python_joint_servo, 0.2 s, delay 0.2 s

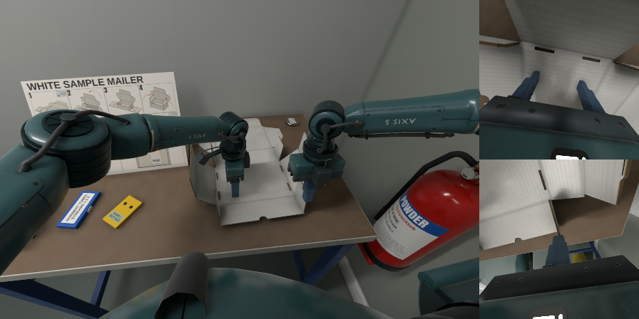R joints 101 57 -115 116 -84 77 -119, 366 -244 881, -16 1 -99, -8 -100 0, 0. L joints 87 -9 -114 55 -79 69 -32, 498 -77 815, 0 0 -100, 100 -8 0, 74. Torso joints 375. Base. Head -11 45. Camera 106 -16 1306, 70 -14 -70, -20 -98 0
right.servo_j([1.756, 0.998, -2.014, 2.026, -1.459, 1.346, -2.085])
right.gripper.move(0.000)
left.servo_j([1.517, -0.154, -1.990, 0.963, -1.370, 1.207, -0.562])
left.gripper.move(0.074)
torso.move(0.375)
base.move(0.000, 0.000, 0.000)
head.move(-0.200, 0.780)

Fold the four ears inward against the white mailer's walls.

right.servo_j([1.759, 0.918, -2.002, 1.867, -1.501, 1.299, -2.142])
left.servo_j([1.497, -0.161, -1.999, 0.948, -1.377, 1.193, -0.571])
